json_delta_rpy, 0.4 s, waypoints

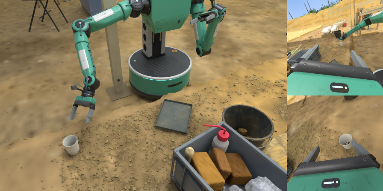R 602 -801 439, 61 -56 -56, -77 -59 -26, 110. L 415 33 754, 29 -95 -7, -88 -24 -42, 110. Camera 1401 -786 1205, -70 31 -65, 42 91 -2

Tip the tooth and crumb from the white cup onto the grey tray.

{"right": {"position": {"x": -29.1, "y": -29.6, "z": 2.4}, "rotation": {"roll": -11.4, "pitch": 9.5, "yaw": 1.4}}, "left": {"position": {"x": 0.0, "y": -0.2, "z": 0.3}, "rotation": {"roll": 0.0, "pitch": -0.1, "yaw": 0.0}}}
